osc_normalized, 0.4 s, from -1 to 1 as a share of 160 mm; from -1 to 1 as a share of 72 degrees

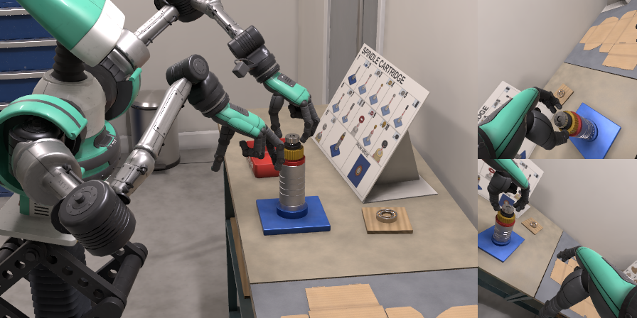R 436 -142 239, 0 0 -100, 98 20 0, 96, tips 15 -12 123, 24 105 124, 6 106 125, -10 40 66, -21 39 59. L 509 87 209, 0 1 -100, -98 19 0, 42, tips 15 -18 125, 24 -75 125, 6 -75 126, -10 -40 66, -21 -39 59. Camera 600 -1528 875, -12 91 -41, 99 12 -2

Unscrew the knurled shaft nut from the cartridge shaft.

[0.001, 0.001, 0.000, 0.000, 0.000, 0.000, -1.00, 0.000, 0.000, 0.000, 0.000, 0.000, 0.000, 0.000, 0.000, 0.000, 0.000, 0.000, 0.000, 0.000, 0.000, 0.000, -0.002, 0.002, -0.001, 0.005, -0.002, -0.584, 0.13, 0.000, 0.000, 0.000, 0.000, 0.000, 0.000, 0.000, 0.000, 0.000, 0.000, 0.000, 0.000, 0.000, 0.000, 0.000]
